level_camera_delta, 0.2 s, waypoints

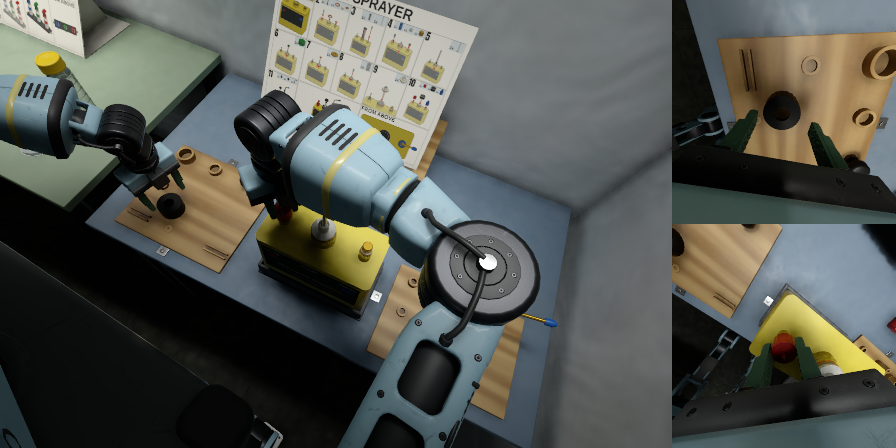R -65 556 326, 0 100 -1, 91 0 42, 31. L -356 704 440, 0 100 -1, 65 0 76, 71. Base. Camera 769, 5 88 47, 100 -6 0

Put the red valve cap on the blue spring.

R500506500500501500469 L500500500 B500499500
